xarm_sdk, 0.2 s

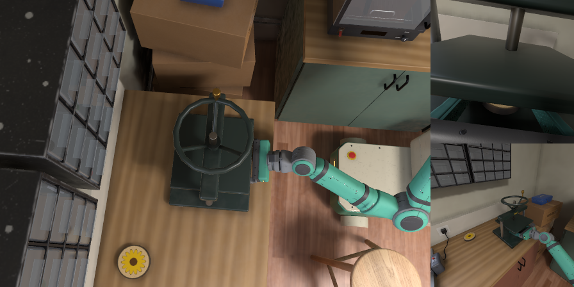R 734 143 902, 96 1 -27, 0 -100 0, 108. Camera 731 449 2166, 1 -28 -96, -100 -8 1
arm.set_servo_cartesian([733.8, 143.0, 902.5, -179.7, -74.0, 0.0])
arm.set_gripper_position(719)

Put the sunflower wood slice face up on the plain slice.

arm.set_servo_cartesian([701.6, 142.4, 908.4, -179.8, -74.0, 0.1])
